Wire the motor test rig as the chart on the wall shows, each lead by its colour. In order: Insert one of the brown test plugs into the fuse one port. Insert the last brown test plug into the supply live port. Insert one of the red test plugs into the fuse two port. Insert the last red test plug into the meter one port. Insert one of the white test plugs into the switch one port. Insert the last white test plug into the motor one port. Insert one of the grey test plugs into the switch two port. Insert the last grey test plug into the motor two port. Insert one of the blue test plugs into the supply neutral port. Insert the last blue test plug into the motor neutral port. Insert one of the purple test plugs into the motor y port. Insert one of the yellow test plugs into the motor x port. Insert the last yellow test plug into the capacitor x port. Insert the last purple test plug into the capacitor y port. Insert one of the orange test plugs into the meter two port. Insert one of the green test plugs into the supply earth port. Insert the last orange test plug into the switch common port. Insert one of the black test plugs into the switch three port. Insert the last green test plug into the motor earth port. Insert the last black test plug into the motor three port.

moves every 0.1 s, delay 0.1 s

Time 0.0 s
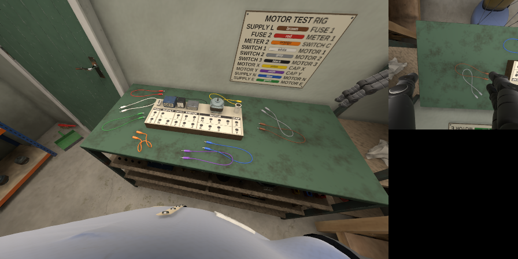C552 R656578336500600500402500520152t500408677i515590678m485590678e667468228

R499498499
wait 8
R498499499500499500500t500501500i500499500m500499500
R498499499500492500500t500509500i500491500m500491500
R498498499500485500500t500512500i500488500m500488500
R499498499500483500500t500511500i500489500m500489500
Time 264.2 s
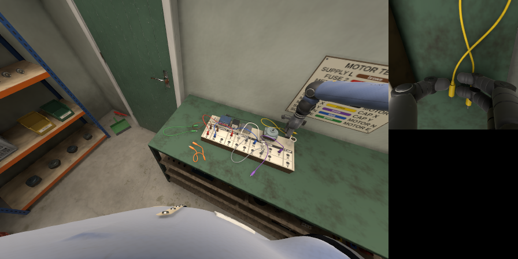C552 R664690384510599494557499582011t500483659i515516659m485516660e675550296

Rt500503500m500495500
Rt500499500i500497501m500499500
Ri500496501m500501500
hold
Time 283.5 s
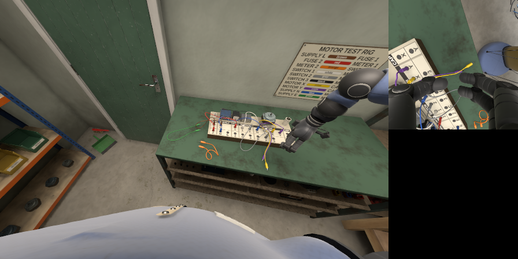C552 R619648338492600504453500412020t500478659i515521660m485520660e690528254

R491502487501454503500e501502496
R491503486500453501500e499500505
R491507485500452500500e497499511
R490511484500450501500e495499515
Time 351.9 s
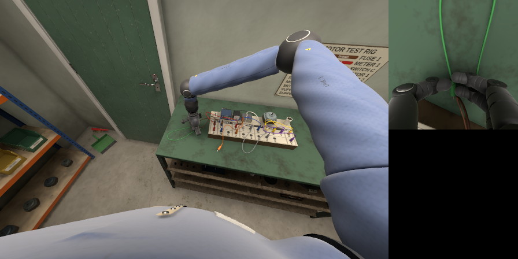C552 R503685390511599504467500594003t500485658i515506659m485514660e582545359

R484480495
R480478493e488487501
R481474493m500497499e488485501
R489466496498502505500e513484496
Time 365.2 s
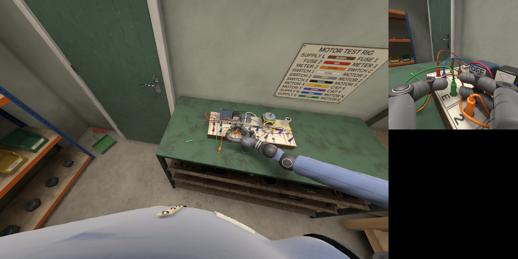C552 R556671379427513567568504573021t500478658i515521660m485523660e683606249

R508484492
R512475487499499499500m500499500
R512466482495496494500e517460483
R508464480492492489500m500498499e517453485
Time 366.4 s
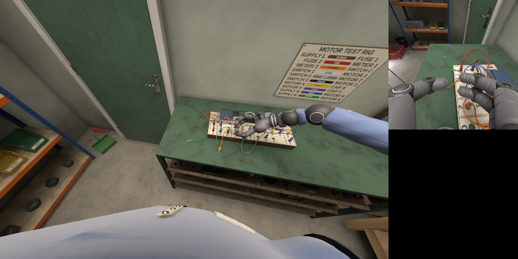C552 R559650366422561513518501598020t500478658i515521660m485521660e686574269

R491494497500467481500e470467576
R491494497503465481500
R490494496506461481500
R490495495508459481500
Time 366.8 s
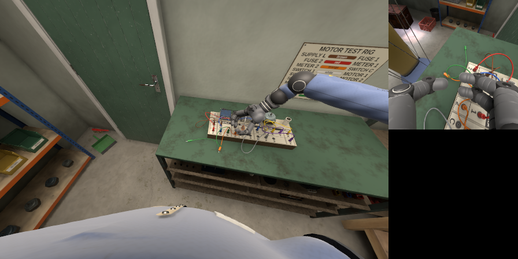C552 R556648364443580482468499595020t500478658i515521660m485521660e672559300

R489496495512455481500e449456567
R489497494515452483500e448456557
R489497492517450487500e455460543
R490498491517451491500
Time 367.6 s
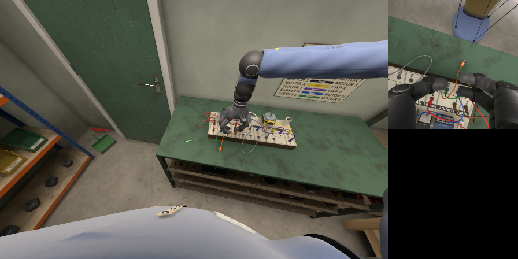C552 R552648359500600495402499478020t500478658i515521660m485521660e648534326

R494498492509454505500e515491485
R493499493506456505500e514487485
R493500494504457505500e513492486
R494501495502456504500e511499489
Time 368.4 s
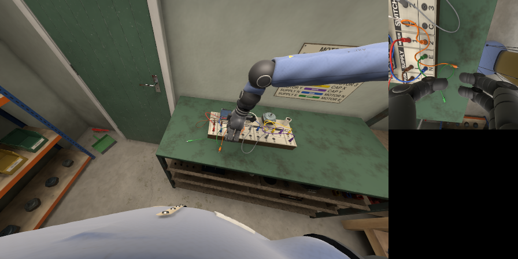C552 R546650354488599499505500400020t500478658i515521660m485521660e652530322

R491517492500453500500e486504514
R491523492500452500500e483507517
R490529492501453501500e481511518
R490530491500460501500e480512518
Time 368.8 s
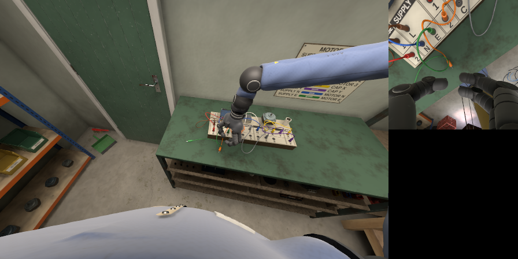C552 R543658351491599492564499423020t500478658i515521660m485521660e646531327

R493523493500472500500
R495514496501483500500
R498505498
R499500498
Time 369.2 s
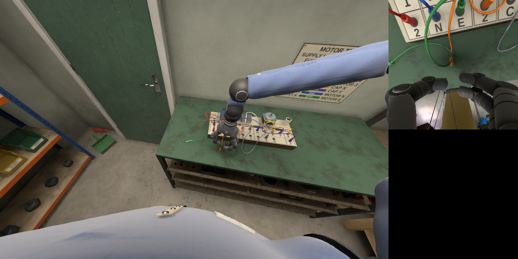C552 R541669348495599489592500461020t500478658i515521660m485521660e638535334

R499498499500500500500
hold
hold
R499499499
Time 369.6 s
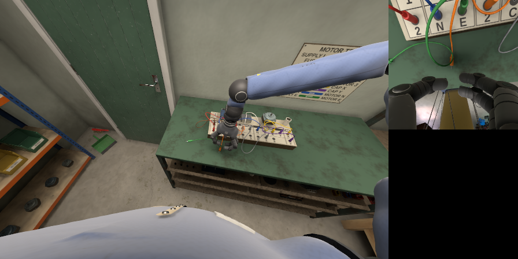C552 R541669348495599489592500461020t500478658i515521660m485521660e638535334

R500500498
R506504495
R513510493
R515521493500499500500
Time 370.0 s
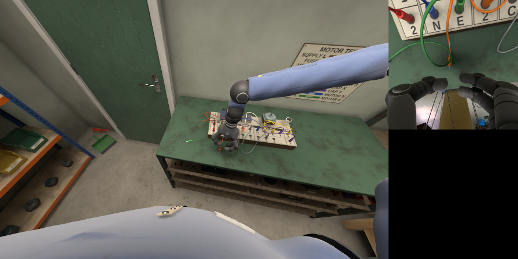C552 R544671347495599489592500461020t500478658i515521660m485521660e641537332

R513530495
R507531502e503521500
R499526508e496515505
R493514513e492509507
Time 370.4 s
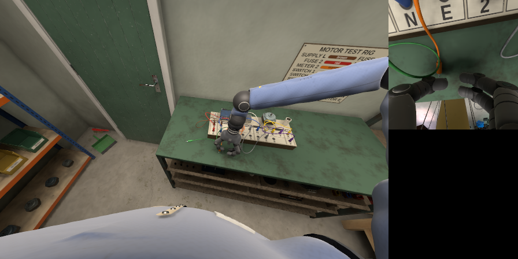C552 R547685348495599488592500462020t500478658i515521660m485521660e641546333

R491505515e491506507
R490500516
R490500516
R492504513
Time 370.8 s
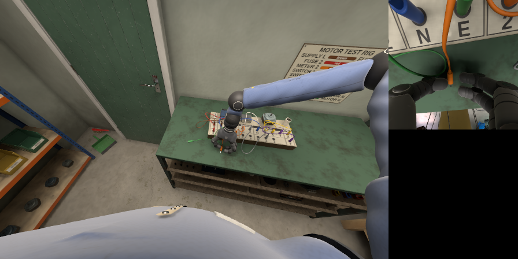C552 R544687355495599488592500462020t500478658i515521660m485521660e637548336

R495507509
R497508505
R498507502
R499504499
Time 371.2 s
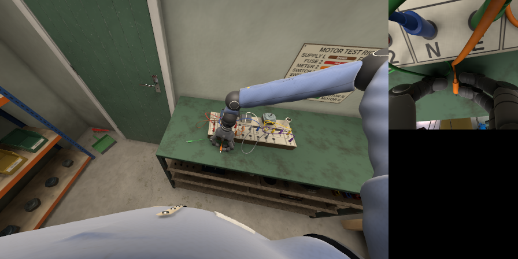C552 R543690358495599488592500461020t500478658i515520659m485521660e635550338

hold
Ri500501502
hold
R499501500i500502503
R500501501
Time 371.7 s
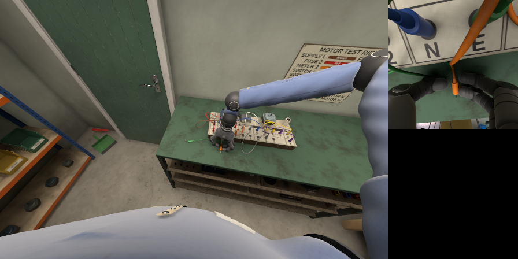C552 R543690358496599489592500461020t500478658i515520658m485521660e635550338

R500501503
R500501503i500503504
hold
hold
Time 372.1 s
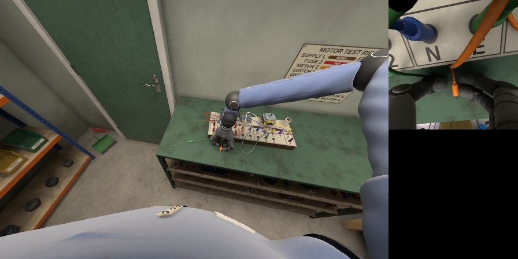C552 R543690359496599489592500461019t500478658i515519659m485521660e635550338

Rt500499500i500504504
Rt500499501i500504505
Rt500504500i500499503m500496500
Rt500505500i500497502m500495500
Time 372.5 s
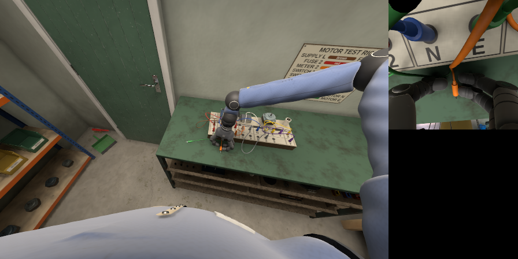C552 R543690359496599489592500461019t500478659i515519659m485520660e635550338

Rt500505500i500496501
Rt500504500i500496501m500495500
Rt500503500i500496501m500495500
Rt500503500m500499500
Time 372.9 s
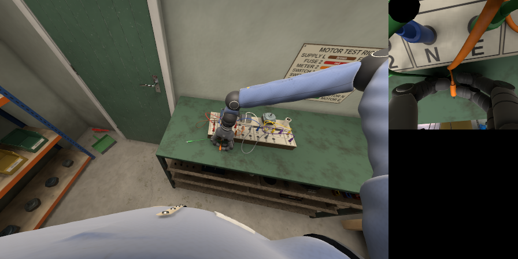C552 R543690359496599489592500461008t500484659i515514659m485515660e635550338

Rt500498500i500497502m500501500
Ri500497502
Ri500497502
Ri500497501
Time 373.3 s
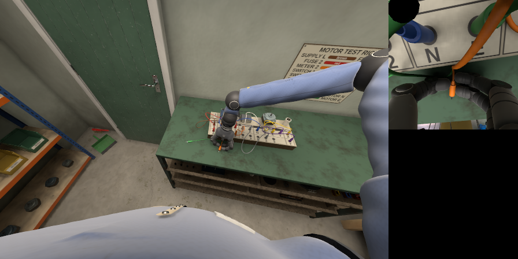C552 R543690359496599489592500461008t500482658i515511659m485516660e635550338

Ri500497501
Ri500497501
Ri500497502
Ri500497502
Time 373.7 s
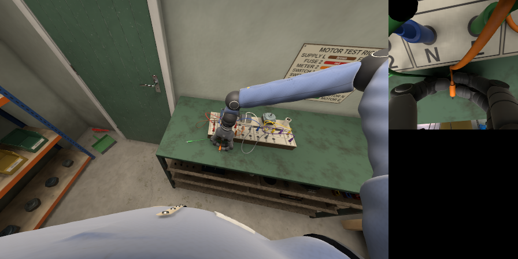C552 R543690359496599489592500461007t500482658i515507659m485516660e635550338

Ri500497502
Ri500497501
Rt500502500i500501501m500499500
Rt500504499i500499500m500497499
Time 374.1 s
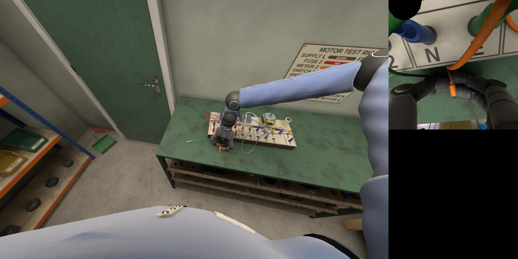C552 R543690359496599489592500461006t500482659i515505659m485516660e635550338

Rt500507497i500498499m500495498
Rt500507497i500497499m500494497
R499500499
R499498499
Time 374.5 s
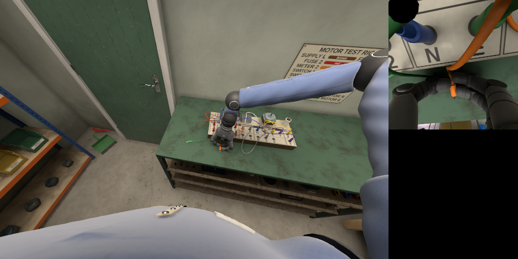C552 R543690359496599489592500461002t500485658i515505658m485515660e635550338

R499495499i500497499
R499489499t500504498i500497499m500495498
R499483499t500502499i500498500m500496499
R499475499m500497499
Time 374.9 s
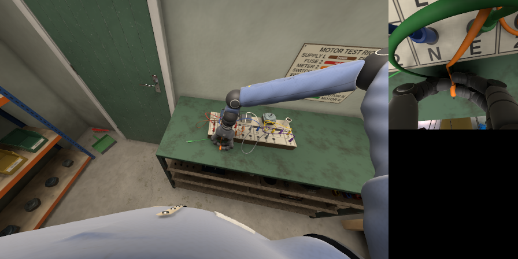C552 R543686359495599489592500461002t500485658i515505659m485515660e636548337

R499470499
R499480500e500487498
R498493499e499494500
hold
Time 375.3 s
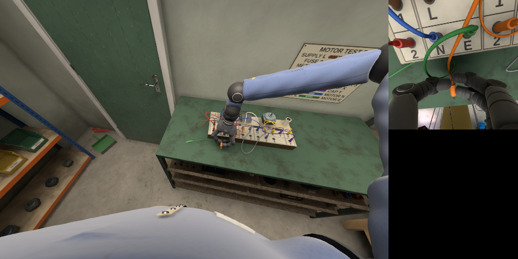C552 R543678359495599489592500461003t500485658i515505660m485515660e636541336

hold
R499489499500503500500
R499477499500508500500
R500461499500514500500
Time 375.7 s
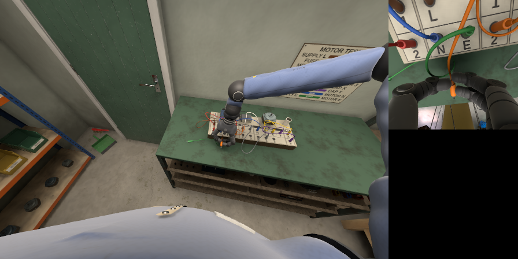C552 R543673359494599489590500456003t500485658i515505660m485515660e638539334

R501447500500521499500
R503440500500530499500t500503499e518470480
R506439501499537500500m500496498e522472475
R509445503499542500500t500504498i500497498m500495498e525478473
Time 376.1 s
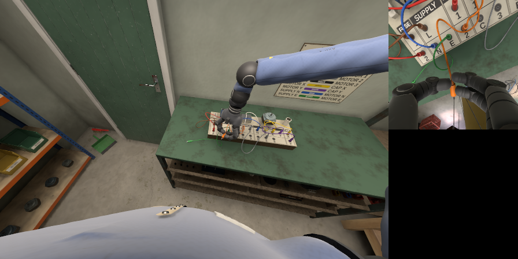C552 R545649359490599493563500422002t500485658i515505660m485515660e646526326

R512453504499546500500t500505498i500496498e524483473
R513465504499547500500t500506497m500494497
R514476504499547499500i500495498
R514485504499547499500t500506497e515500484
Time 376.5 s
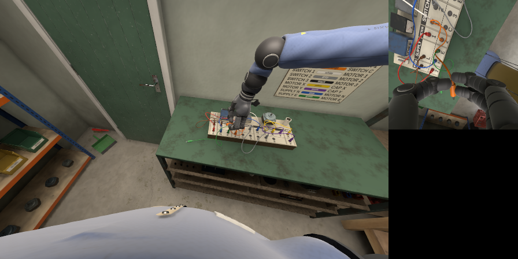C552 R551633362488599500496500400001t500485658i515504660m485514660e655521316

R514491504500548499500e514502486
R514495503499547498500i500496497m500494497e510502491
R515497504498547497500e504502497
R514498505497547496500e499500502
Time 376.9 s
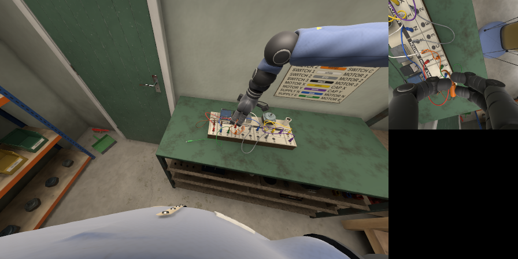C552 R558630364492599507430499429001t500486659i515504660m485514660e659521312

R515499506493549495500e492498508
R515499506489550495500e487489510
R514499506486549496500e481469508
R515498507483548498500e485470504
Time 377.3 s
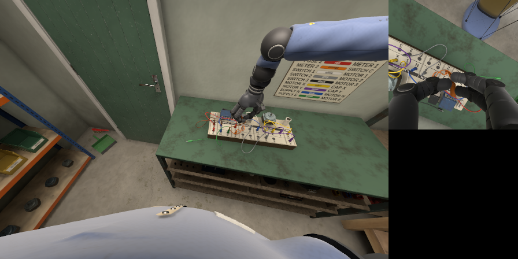C552 R566631366499600494400499497001t500486659i515504660m485514660e653514315

R516497507481547502500e501498498
R517499506480547506500e518523491
R519500505480547510500e530535481
R518500504481545513500e539543470
